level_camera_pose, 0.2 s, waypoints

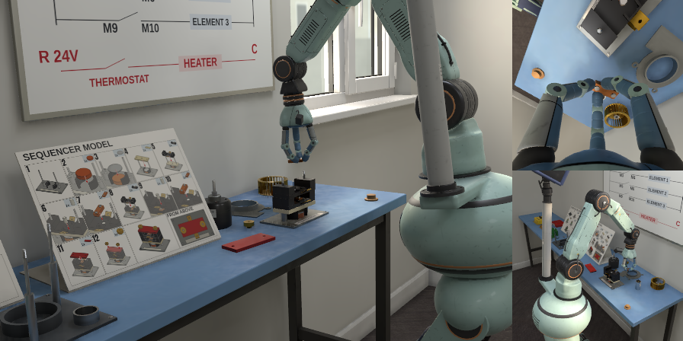R 113 299 1715, 8 100 -3, -89 9 45, 13, tips 0 -13 145, 13 7 145, -13 7 145. Base. Camera 445, -1 19 98, 100 4 0
R528575679508600497411509545013t500500500i500500500m500500500 B500500500

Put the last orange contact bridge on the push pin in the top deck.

R525576653508599494419510558000t500513493i482491489m519492489
